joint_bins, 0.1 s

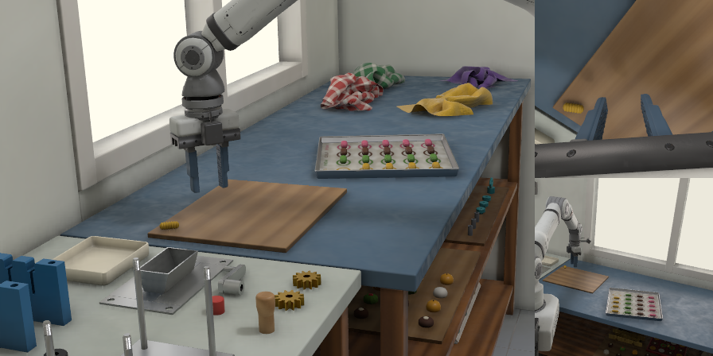R joints 13 60 67 0 54 53, 725 -151 70, -1 0 -100, -91 -41 1, 41. Torso joints 543. Base. Camera 609 1238 490, 1 -96 -29, -100 0 -5

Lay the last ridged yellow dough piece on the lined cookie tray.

123 136 113 127 133 144 95 128 128 128 128
